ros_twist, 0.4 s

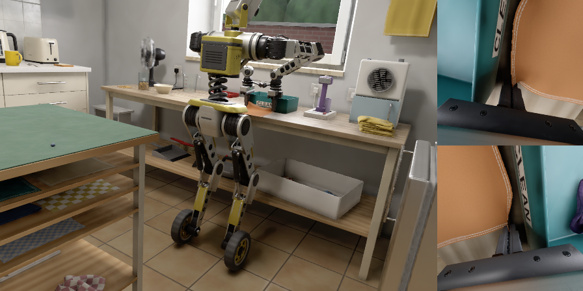R 449 -77 804, 10 0 -99, 99 2 10, 2. L 447 110 804, 10 0 -99, -99 -2 -10, 2. Base. Camera -1403 -869 1121, 81 51 -28, 55 -83 8

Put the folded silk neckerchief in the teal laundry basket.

right_twist: {linear: {x: 0.001, y: 0.000, z: 0.000}, angular: {x: 0.00, y: 0.00, z: 0.00}}
right_gripper: {position: 0.013}
left_twist: {linear: {x: -0.001, y: 0.009, z: 0.000}, angular: {x: 0.01, y: 0.00, z: 0.00}}
left_gripper: {position: 0.013}
cmd_vel: {linear: {x: 0.000, y: 0.000}, angular: {z: 0.000}}
